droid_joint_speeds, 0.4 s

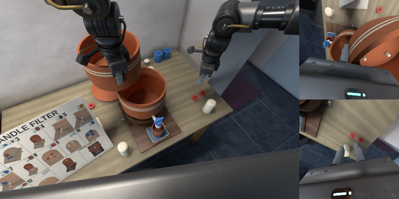R joints 97 38 -113 96 -72 4 -99, 542 -311 191, 0 0 -100, 91 -41 0, 30. L joints 114 8 -106 105 -71 21 -66, 468 53 325, -3 0 -100, 96 29 -3, 8. Torso joints 735. Base. Head -7 57. Camera 123 -9 717, 53 -7 -84, -13 -99 0

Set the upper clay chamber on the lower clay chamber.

[0.01, 0.00, 0.00, 0.00, -0.01, 0.01, 0.00, 0.72, -0.01, -0.44, 0.17, -0.16, -0.05, 0.05, 0.42, 1.00, -0.004, 0.000, 0.000, 0.000, 0.00, 0.00]
